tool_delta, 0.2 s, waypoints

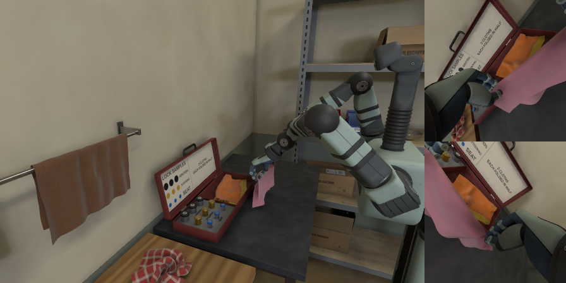R 271 460 1107, 0 100 0, -90 1 43, 0, tips 13 28 104, 17 41 105, 4 40 105, -11 38 102. L 189 461 944, 0 100 0, 90 0 -43, 0, tips 14 -41 101, 18 -53 105, 4 -50 105, -11 -47 102. Base. Camera 616, -1 30 95, 100 2 0

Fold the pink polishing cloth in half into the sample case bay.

R502501500500500500501t502522491i499487493m501493496r500501500 L498500500500500500501t501490496i499511496m500505497r500499500 B500500500
